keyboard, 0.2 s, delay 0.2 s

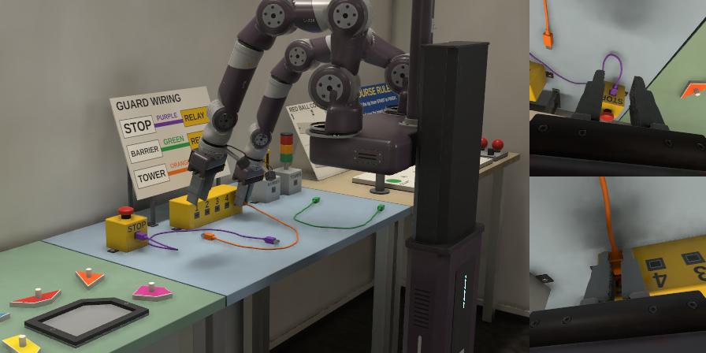R -68 592 2210, -25 95 18, -60 -1 -80, 15. L -165 472 1803, -29 94 16, -47 0 -88, 34. Base. Camera 640, 0 23 97, 100 -1 0

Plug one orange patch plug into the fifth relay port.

R> d6 r19 s3 z19 L> d14 f3 w13 e11
